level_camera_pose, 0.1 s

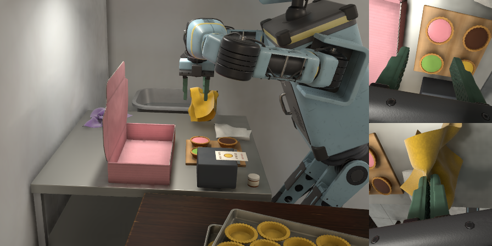R 94 437 1542, 2 95 -32, 5 32 95, 3. L 48 396 1322, -1 100 0, 100 1 -4, 56. Base. Camera 580, 1 35 94, 100 -3 0
R524609635502595468505532595003 L512599581499600500600501496056 B500500500

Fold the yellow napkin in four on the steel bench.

R528610637504591458506542591000
